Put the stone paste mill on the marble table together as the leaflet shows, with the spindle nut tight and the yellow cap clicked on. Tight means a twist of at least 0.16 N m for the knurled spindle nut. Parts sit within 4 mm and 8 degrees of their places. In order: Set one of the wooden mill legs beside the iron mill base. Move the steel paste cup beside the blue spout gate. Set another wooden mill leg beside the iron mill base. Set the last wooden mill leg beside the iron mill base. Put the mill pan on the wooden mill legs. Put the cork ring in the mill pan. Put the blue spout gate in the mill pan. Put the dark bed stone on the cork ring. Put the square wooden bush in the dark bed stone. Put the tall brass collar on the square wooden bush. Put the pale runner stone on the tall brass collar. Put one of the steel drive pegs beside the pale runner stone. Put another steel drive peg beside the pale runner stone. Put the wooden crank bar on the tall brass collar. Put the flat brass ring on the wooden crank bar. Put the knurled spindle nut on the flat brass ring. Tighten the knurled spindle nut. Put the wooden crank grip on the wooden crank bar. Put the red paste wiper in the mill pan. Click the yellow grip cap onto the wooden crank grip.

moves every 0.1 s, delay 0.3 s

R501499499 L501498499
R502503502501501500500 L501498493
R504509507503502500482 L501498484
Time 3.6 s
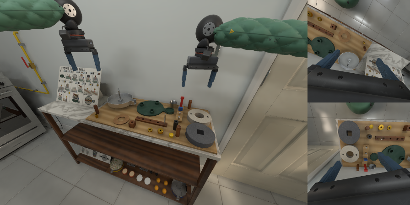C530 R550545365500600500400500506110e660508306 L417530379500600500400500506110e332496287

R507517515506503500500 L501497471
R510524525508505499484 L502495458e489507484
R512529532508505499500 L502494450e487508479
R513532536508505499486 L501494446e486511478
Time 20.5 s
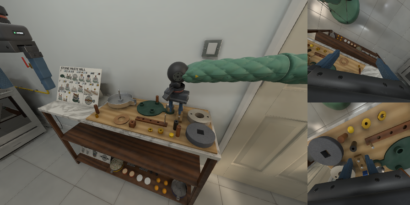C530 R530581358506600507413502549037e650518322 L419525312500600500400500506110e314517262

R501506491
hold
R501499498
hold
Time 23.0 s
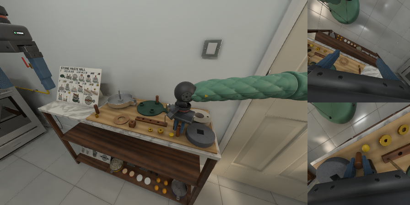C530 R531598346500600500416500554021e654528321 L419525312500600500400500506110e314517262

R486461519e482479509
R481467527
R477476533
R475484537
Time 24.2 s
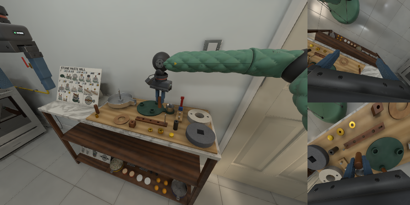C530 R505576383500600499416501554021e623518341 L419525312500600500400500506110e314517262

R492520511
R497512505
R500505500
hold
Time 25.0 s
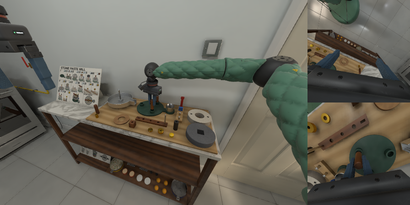C530 R497589395500600500416500554021e614523347 L419525311500600500400500506110e314517262

R501504498501500499500
R501504499
R500504499
R501504499
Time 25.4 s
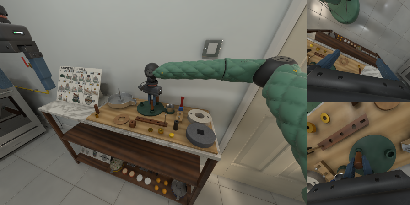C530 R497590395500600500416500554021e614524347 L419525311500600500400500506110e314517262

R501504499
R501504499
R501504499
R501504499
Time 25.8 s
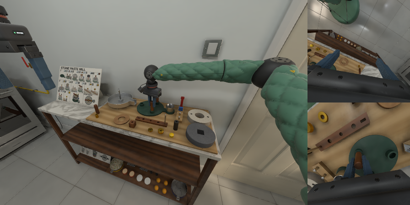C530 R497592395501600500416500554021e613525348 L419525311500600500400500506110e314517262

R500504499
R500504499
R501504499
R501503499
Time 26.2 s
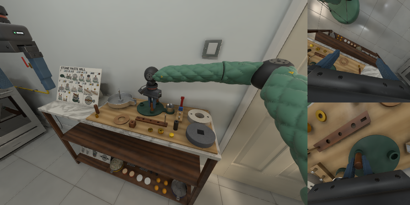C530 R497595395501600500416500554021e613526348 L419525311500600500400500506110e314517262

hold
hold
R501499499
hold
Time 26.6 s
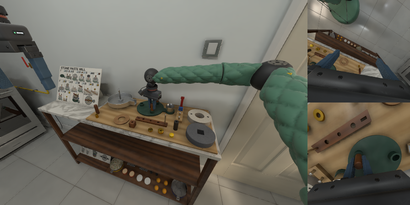C530 R497596395501600500416500554021e613527349 L419525312500600500400500506110e314517262

hold
hold
hold
R501498499
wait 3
R501499499500500500513
hold
hold
R500498499
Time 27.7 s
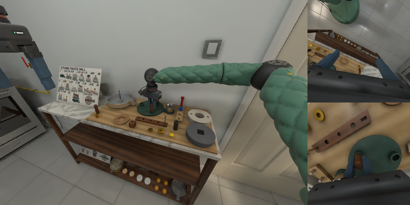C530 R497596395501600500416500554027e613527348 L419525311500600500400500506110e314517262

R500496499
R501489499
R501483499
R500478499500501501500
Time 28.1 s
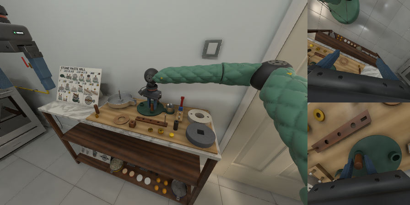C530 R497596395501600500416501554034e613527348 L419525311500600500400500506110e314517262

R496476498500503501500
R488478498499506501500
R477484499498509501500
R465488499497513502500e468496511
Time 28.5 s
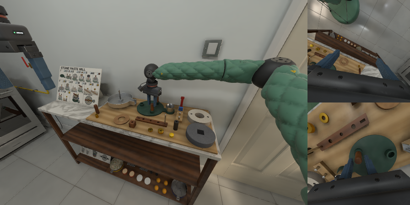C530 R496588395500600500417500556034e613523348 L419525311500600500400500506110e314517262

R457492498497515503503e461497513
R452494498497516503500e458500513
R450496499498515503500e456503513
R449497499498515503500e454505512
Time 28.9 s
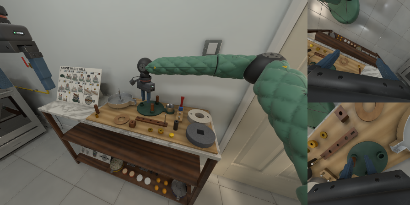C530 R481583395497600496429500570034e601520351 L419525312500600500400500506110e314517262

R449498498498515504500e456505510
R450500498499514504500
R449500499499514504500
R449500499499514504503
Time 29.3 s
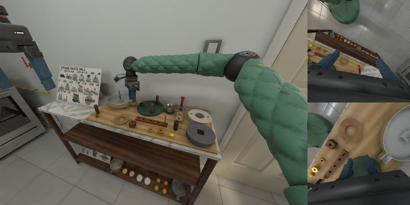C530 R459582395491599494447501585037e583520355 L419525311500600500400500506110e315517262

R451501499499514504500
R450501499500514504500
R450501499500514504500e454504500
R450502500500515504500
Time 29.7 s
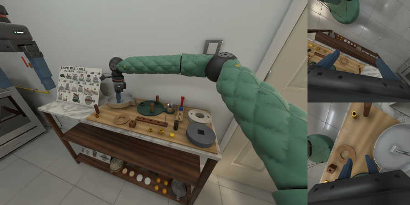C530 R436583394485599494467501594040e565522358 L419525311500600500400500506110e315516262

R451502500500516505500
R456502500500515505500
R465501500501514504500
R476500499501510503500
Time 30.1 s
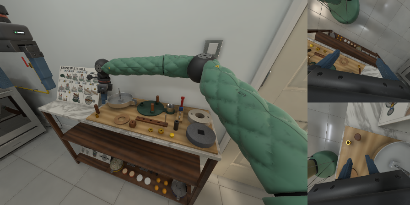C530 R416584394480598497486501599040e551522357 L420525311500600500400500506110e315516262

R488498500501506502500
hold
R500498499
R501499499
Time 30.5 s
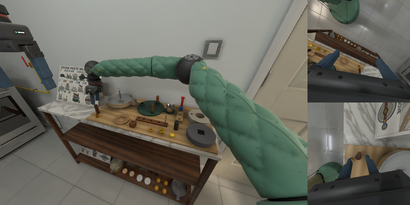C530 R403585395475597501504500600040e538523356 L420525311500600500400500506110e316516262

hold
R501501499
R502508498
R502515497
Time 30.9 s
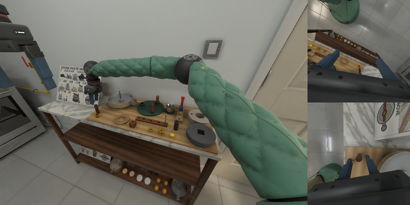C530 R402585395474597502505500600040e537523355 L420525311500600500400500506110e316516262

R501521497
R501522498
R501520499
R501513499
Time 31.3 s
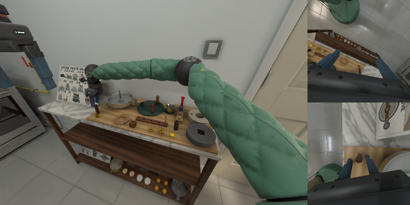C530 R402592394474597501505500600040e537526356 L420525311500600500400500506110e316516262

R501506499
R501500499
R501498499500500500460
hold
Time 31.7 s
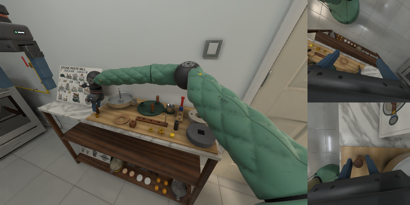C530 R402599394474597501505500600040e537530357 L420525311500600500400500506110e316516262

hold
hold
hold
hold
hold
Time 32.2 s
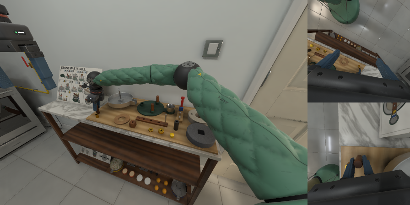C530 R402599394474597501505500600021e537530357 L420525311500600500400500506110e316516262

R502492499
R504484500
R512476502
R522471505e513490500
R534471509e524490501
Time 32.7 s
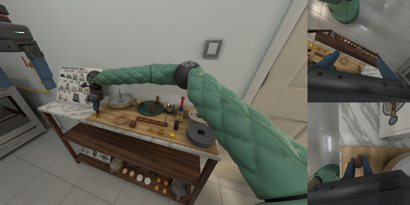C530 R402597394474597501505500600021e537529357 L420525311500600500400500506110e316516262

R544475512e533493502
R549482514e537497502
R551486515e537501502
R552490515e538503501
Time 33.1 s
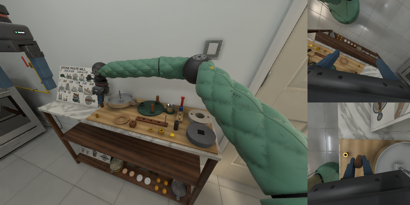C530 R416585398474597502505500600021e551522357 L420525311500600500400500506110e316516262

R552493514e537503500
R552496514e537505499
R552498515e536507498
R552501515e536509497
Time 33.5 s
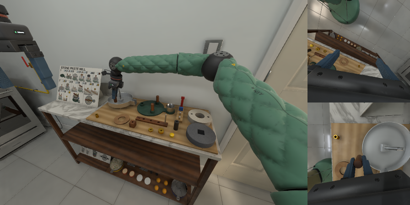C530 R436581405474597502505500600021e565520357 L420525311500600500400500506110e315516262

R552503515e534510497
R549507514e531512497
R545511512e528514497
R534514509e520514498
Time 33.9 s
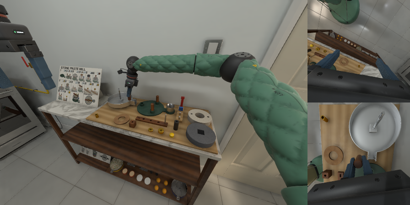C530 R458581412474597502505500600021e584521355 L419525311500600500400500506110e315517262

R520513505
R509509502500500500500
hold
R502499499
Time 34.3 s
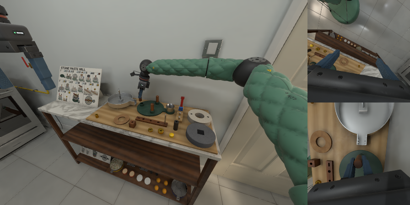C530 R475587417474597501505500600021e598525353 L419525311500600500400500506110e314517262

hold
hold
hold
R500499499
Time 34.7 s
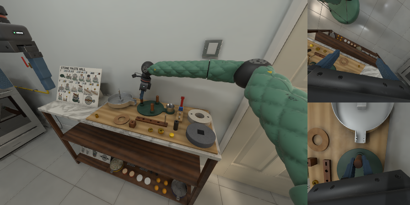C530 R476589417474597501505500600021e600527353 L419525311500600500400500506110e315517262

R500501499500500499500
R500503499
R500504499
R501504499
R501504499
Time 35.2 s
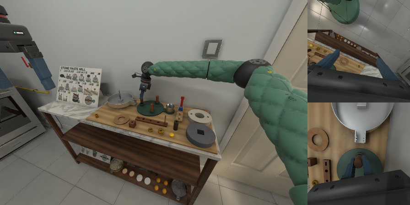C530 R476590417475597501505500600021e599527353 L419525311500600500400500506110e314517262

R501504499
R500504499
R500503499
R501504499
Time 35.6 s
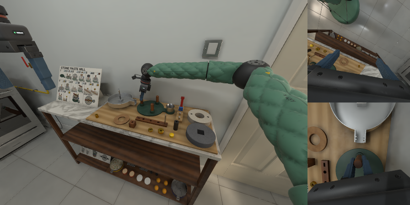C530 R476592417475597501505500600021e599528354 L419525311500600500400500506110e314517262

R501504499
R501504499
R501504499
R501503499
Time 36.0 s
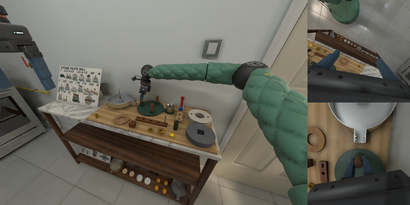C530 R476594417475597501505500600021e599529354 L419525311500600500400500506110e315517262

hold
hold
R501500499499500500513
hold
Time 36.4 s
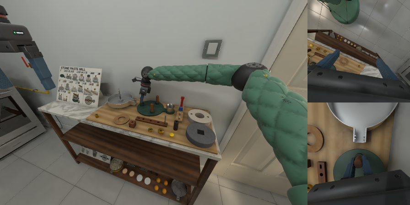C530 R476597418475597501505500600021e599530354 L419525311500600500400500506110e314517262

hold
hold
R501493498
R501485498
R500478499
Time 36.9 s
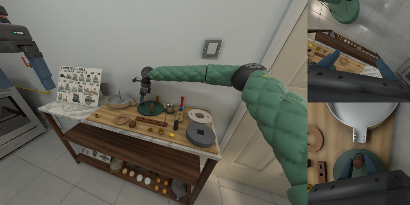C530 R476597418475597500505501600034e599531354 L419525311500600500400500506110e315517262

R499475500
R494476501501501501503
R484481505501504502500e482496504
R472483509500506504505e471497507
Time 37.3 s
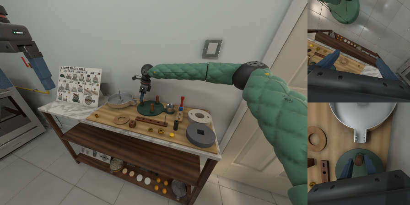C530 R476592417475597500505501600034e599528354 L419525311500600500400500506110e314517262

R460483512500507505500
R453481515501507505505
R450480516502508506500
R451482516502508506503
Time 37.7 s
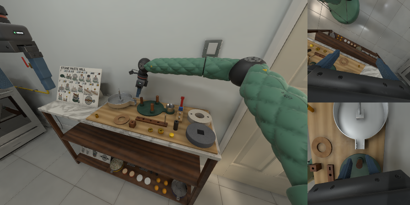C530 R466582421471596502512501599040e589524355 L419525311500600500400500506110e314517262

R452483515502508506500
R458485513502508505500
R470488510502506504500
R482492506502504503500
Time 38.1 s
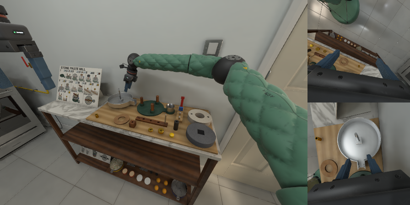C530 R447576427465593507522501598048e575524357 L419525311500600500400500506110e315517262

R493496502
hold
R502498499
hold
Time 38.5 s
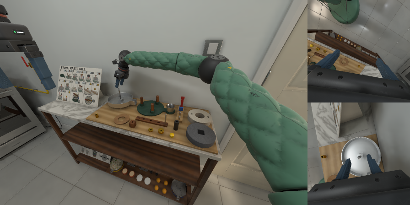C530 R432571432460591512531500595048e563523358 L420525311500600500400500506110e315516262

R501502499e493504501
R501509498
R502515498500500501500
R502522498
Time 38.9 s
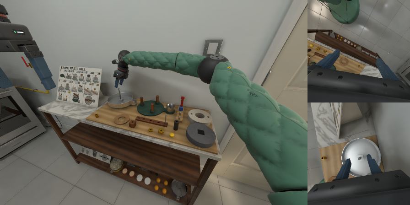C530 R432571432460591513531500595048e562523358 L420525311500600500400500506110e315516262

R502525498
R500525498
R501525499
R501525499
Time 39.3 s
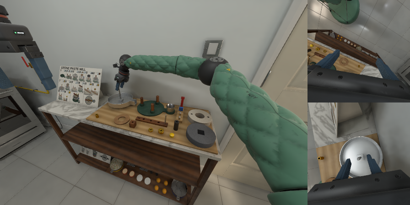C530 R433580432459591512531501595048e564528359 L420525311500600500400500506110e315516262

R501524499
R501524498
R501523498
R501519499
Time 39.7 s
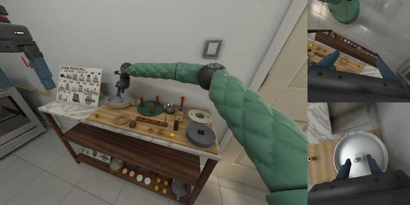C530 R433592432459591512531501595048e564534360 L420525311500600500400500506110e315517262

R500513499
R500505499
hold
R501497499501500500460
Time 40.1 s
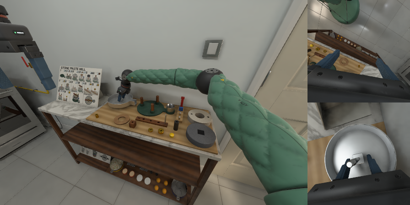C530 R433601432459591512531501595048e564538361 L420525311500600500400500506110e315517262

R501498499501500500460
R501498499500500500460
R501498499500500500460
R501498499500500500490
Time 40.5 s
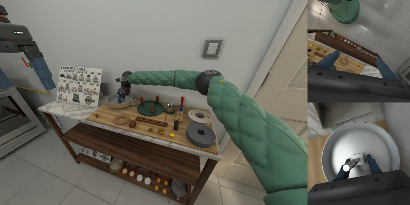C530 R433603432460591513531500595048e564538361 L420525311500600500400500506110e315517262

R501498499500500500490
R501497499500500500490
R501492498
R502484498
R504471496e498489498
R507461493e502484497
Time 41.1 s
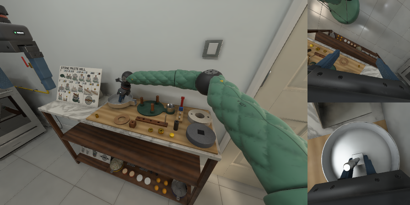C530 R433603431460591513531500595031e564538361 L420525311500600500400500506110e315517262

R512456489e508481496
R517457486
R525462484
R531469481
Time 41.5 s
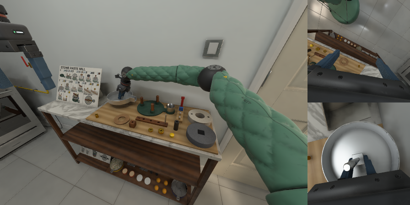C530 R435591429460591513531500595031e568529359 L420525311500600500400500506110e315516261

R536477482
R539483482
R542488483
R544493483e539499490
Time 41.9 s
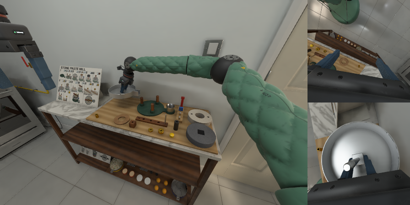C530 R444578423460591513531500595031e578523357 L420525311500600500400500506110e315516262

R545497485e538502490
R545500487e538505489
R546503489e536507489
R546505490e536509488
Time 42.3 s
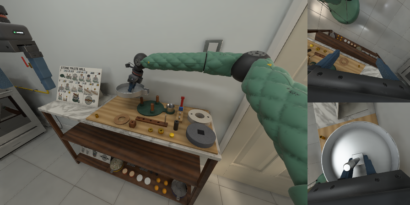C530 R463574416460591513531500595031e601519351 L419525311500600500400500506110e315517262

R543506493e533512489
R538507496e528512490
R529507499e518511494
R519505501e509509498
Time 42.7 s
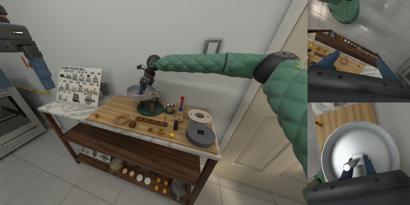C530 R482576411460591513531500595031e619521344 L419525311500600500400500506110e314517262

R510502501e502507501
Re498504502
hold
hold
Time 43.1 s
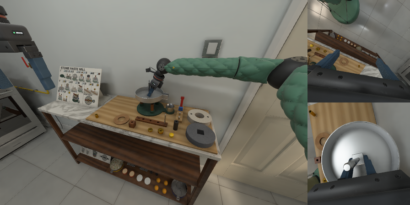C530 R493580412460591513531500595031e625524342 L419525311500600500400500506110e314517261

hold
R502499500
R501502500
R501503500
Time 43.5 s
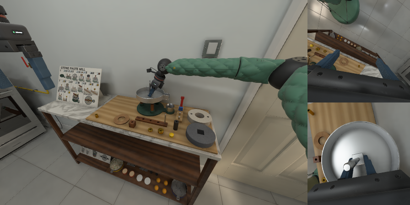C530 R493580412460591513531500595031e625523342 L419525311500600500400500506110e314517262

R501502499
R501502499
R501502498
R501502498
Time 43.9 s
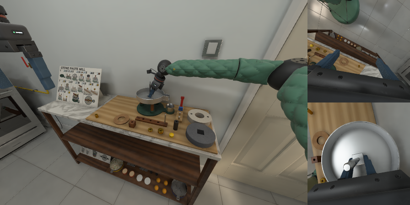C530 R493582412460591513531500595031e625524342 L419525311500600500400500506110e314517261

R502502499
R501502499
R501501499
R501501498
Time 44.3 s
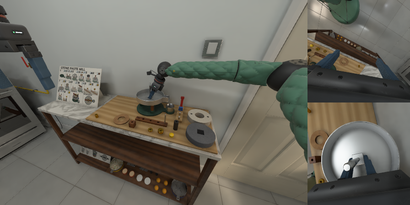C530 R493585412460591513531500595031e625526342 L419525311500600500400500506110e314517262

hold
hold
R501497499
hold
